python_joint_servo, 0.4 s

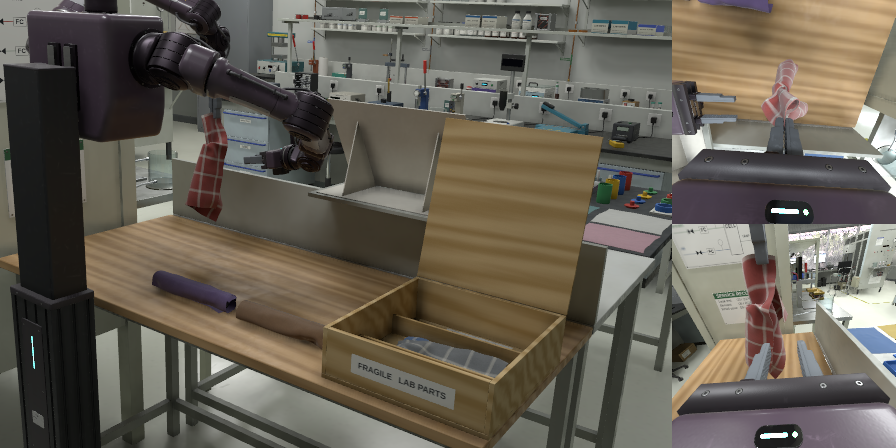R joints 57 54 -82 89 -22 49 45, 497 -64 1152, -2 98 -18, 100 2 -1, 37. L joints 136 15 -127 102 -58 38 -5, 469 60 1267, 0 0 -100, -2 100 0, 2. Torso joints 941. Base. Camera -982 -1416 1544, 78 56 -28, 59 -81 4
right.servo_j([0.992, 0.940, -1.432, 1.556, -0.389, 0.858, 0.794])
right.gripper.move(0.037)
left.servo_j([2.368, 0.256, -2.219, 1.788, -1.006, 0.665, -0.082])
left.gripper.move(0.002)
torso.move(0.941)
base.move(0.000, 0.000, 0.000)

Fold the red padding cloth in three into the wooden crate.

right.servo_j([0.987, 0.890, -1.416, 1.565, -0.386, 0.801, 0.813])
right.gripper.move(0.035)
left.servo_j([2.369, 0.256, -2.219, 1.788, -1.006, 0.665, -0.083])
